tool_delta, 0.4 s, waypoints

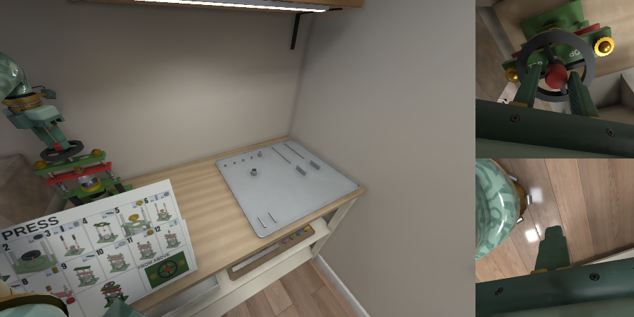R 306 960 -93, 11 98 17, 91 -17 37, 0. L -573 280 432, 1 100 -1, 100 -1 -10, 37. Base. Head 20 38. Camera 1426, 0 61 79, 100 0 0

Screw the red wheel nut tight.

R500500500 L500500500501501416483 B500500500
